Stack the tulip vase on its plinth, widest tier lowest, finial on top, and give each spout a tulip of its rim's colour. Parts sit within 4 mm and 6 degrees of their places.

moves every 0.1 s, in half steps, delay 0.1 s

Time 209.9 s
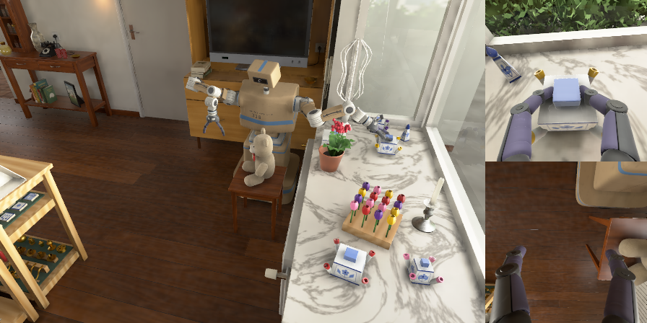C534 R443781755500600500596500471126t500426646i500574647e410706796 L714749674580554473468500405033t500526646i500476647e608729704

L466452435498532499500
L462456423500536500500
L462466420500536500500
L460478419498538499500
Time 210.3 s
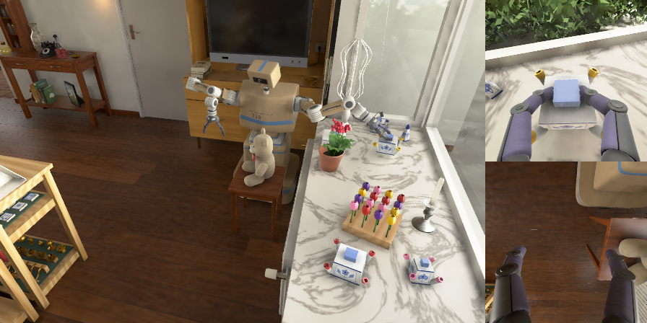C534 R443781755500600500596500471126t500426646i500574647e410706796 L707741660573554457449501414033t500526646i500476647e608721706

L460486419498540499500
L458496415498540499500
L458506415497538501500
L460516416499538502500
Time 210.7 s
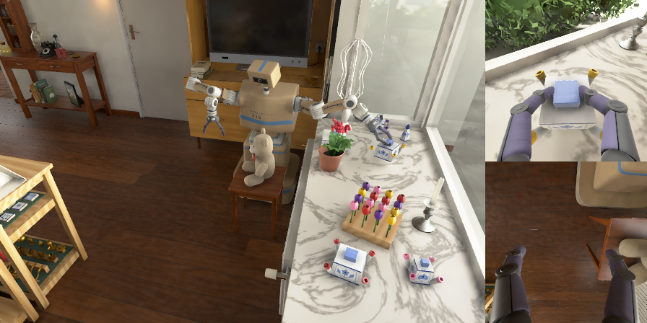C534 R443781755500600500596500471126t500426646i500574647e410706796 L698739642559553439428501431033t500526646i500476647e612718707

L460524416500538500500
L463530425498534499500
L469532439497528501500
L478530457497520501500
